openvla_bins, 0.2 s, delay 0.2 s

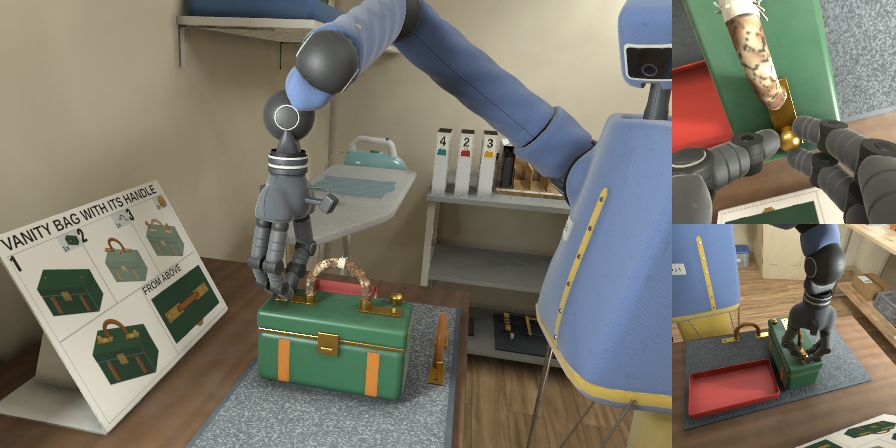R -80 94 889, -4 96 27, -53 20 -82, 8, tips 0 -15 175, 15 17 177, -15 13 177. Camera 496, 5 -96 -27

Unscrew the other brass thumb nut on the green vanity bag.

127 128 128 132 68 111 0 128 129 128 128 127 128 128 128 128
